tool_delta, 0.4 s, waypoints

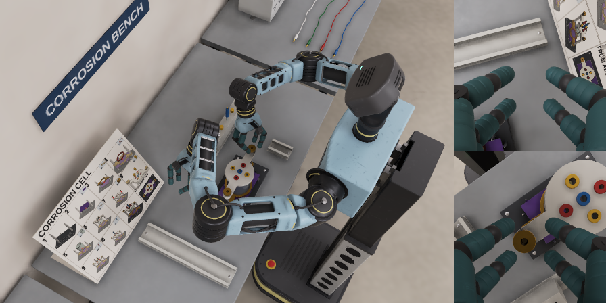R 114 1282 767, 17 93 -32, -88 0 -48, 27, tips 19 -22 131, 19 22 131, -19 22 131, -19 -22 131. L -118 1270 609, -37 85 -37, -73 -2 68, 28, tips 18 22 131, 19 -22 131, -19 -22 131, -19 22 131. Base. Camera 2329, 2 87 50, 100 -3 0

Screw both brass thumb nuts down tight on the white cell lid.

R498498502529479393501t500500500i500500500m500500500r500500500 L455451480546474402499t500500501i500500500m500500500r500500500 B500500500
